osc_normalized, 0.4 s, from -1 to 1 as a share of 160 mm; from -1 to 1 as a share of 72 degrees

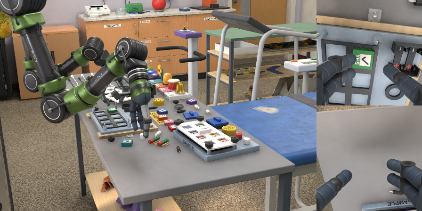R 377 -547 932, 0 0 -100, -4 100 0, 50, tips 0 -34 146, 12 33 147, -12 33 147. L 398 -31 873, 0 0 -100, 100 3 0, 39, tips 0 29 145, 12 -27 147, -12 -27 147. Base. Camera 69 -1721 1387, 28 91 -30, 95 -30 -3

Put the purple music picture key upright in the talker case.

[0.002, -0.001, -0.001, 0.000, 0.000, 0.000, 0.20, 0.000, 0.000, 0.000, 0.000, 0.000, 0.000, 0.000, 0.000, 0.000, 0.690, 0.097, 0.037, 0.002, -0.003, 0.067, 0.35, 0.000, 0.000, 0.000, 0.000, 0.000, 0.000, 0.000, -0.008, 0.000, 0.000, 0.000, 0.000]
